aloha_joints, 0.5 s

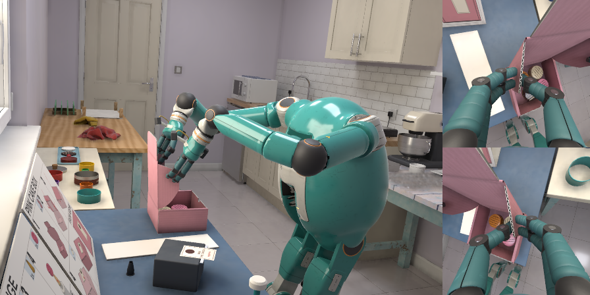R joints 66 49 -36 98 67 -81 128, 577 -133 191, 42 33 -84, 29 -93 -22, 0, tips 0 -8 145, 12 6 145, -12 8 146. L joints 80 48 -54 95 -109 72 -43, 581 66 192, 42 -33 -84, -30 -93 22, 0, tips 0 9 145, 12 -5 146, -12 -7 146. Torso joints 479. Base. Camera 894 1283 560, -35 -91 -21, -94 34 9
[1.389, 0.835, -0.939, 1.660, -1.903, 1.255, -0.745, 0.00, 0.000, 0.009, 0.145, 0.012, -0.005, 0.146, -0.012, -0.007, 0.146, 1.159, 0.854, -0.622, 1.712, 1.171, -1.418, 2.229, 0.00, 0.000, -0.008, 0.145, 0.012, 0.006, 0.145, -0.012, 0.008, 0.146, 0.479, 0.000, 0.000, 0.000]

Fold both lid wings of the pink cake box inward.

[1.273, 0.848, -0.937, 1.893, -2.191, 1.175, -0.449, 0.00, 0.000, -0.006, 0.137, 0.012, 0.006, 0.140, -0.012, 0.006, 0.140, 1.017, 0.877, -0.623, 1.943, 0.964, -1.277, 2.478, 0.00, 0.000, 0.007, 0.137, 0.012, -0.005, 0.141, -0.012, -0.006, 0.140, 0.479, 0.000, 0.000, 0.000]
